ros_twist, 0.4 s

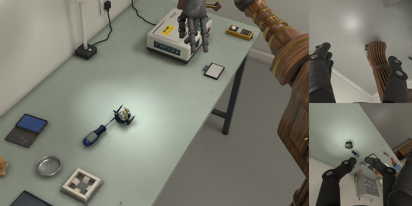R 388 -451 447, 22 8 -97, -10 99 6, 18, tips 0 -19 145, 23 103 129, 0 17 146, -23 103 129. L 434 371 328, 0 0 -100, 0 -100 0, 126, tips 0 76 145, 23 -74 147, 0 -74 147, -23 -74 147. Camera 821 561 1214, -22 -67 -70, -96 28 3

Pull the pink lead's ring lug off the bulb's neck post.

right_twist: {linear: {x: 0.181, y: -0.131, z: -0.076}, angular: {x: 0.05, y: -0.24, z: 0.05}}
right_gripper: {position: 0.018}
right_thumb: {thumb_x: 0.000, thumb_y: 0.000, thumb_z: 0.000}
right_index: {index_x: 0.000, index_y: 0.000, index_z: 0.000}
right_middle: {middle_x: 0.000, middle_y: 0.000, middle_z: 0.000}
right_ring: {ring_x: 0.000, ring_y: 0.000, ring_z: 0.000}
left_twist: {linear: {x: 0.000, y: 0.000, z: 0.000}, angular: {x: 0.00, y: 0.00, z: 0.00}}
left_gripper: {position: 0.126}
left_thumb: {thumb_x: 0.000, thumb_y: 0.000, thumb_z: 0.000}
left_index: {index_x: 0.000, index_y: 0.000, index_z: 0.000}
left_middle: {middle_x: 0.000, middle_y: 0.000, middle_z: 0.000}
left_ring: {ring_x: 0.000, ring_y: 0.000, ring_z: 0.000}
